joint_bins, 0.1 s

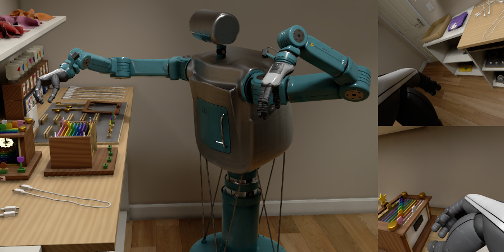R joints 99 47 -68 84 61 -55 87, 735 -237 183, 38 62 -69, 86 -52 0, 15, tips 15 32 124, 24 62 125, 7 62 125. L joints 92 123 -33 130 103 -91 39, 297 469 246, 0 0 -100, -91 -42 0, 96, tips 15 12 123, 21 -106 124, 4 -106 125. Torso joints 179. Base. Camera 1285 1536 638, -53 -80 -30, -84 55 1

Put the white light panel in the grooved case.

126 133 130 118 139 132 110 39 128 128 128 128 128 128 128 128 128 128 128 127 128 128 128 128 255 128 128 128 128 128 128 128 128 128 129 128 128 128
